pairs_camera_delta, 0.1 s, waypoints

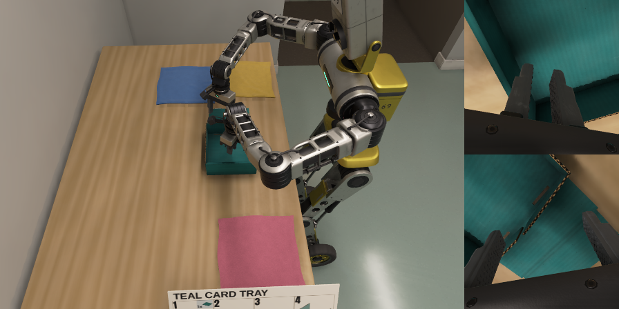R -50 -165 1425, -5 71 70, -83 -42 37, 84. L -2 -22 1316, -7 56 82, 51 -69 52, 20. Base. Camera 1128, 0 -61 -79

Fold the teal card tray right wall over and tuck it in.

R: position x=+9 y=-23 z=+20 rotation rx=+1.5 ry=+9.7 rz=+9.4 | L: position x=-1 y=-7 z=+11 rotation rx=+1.4 ry=+7.2 rz=+12.8 | base forward=+0 left=+0 turn_left=+0.0
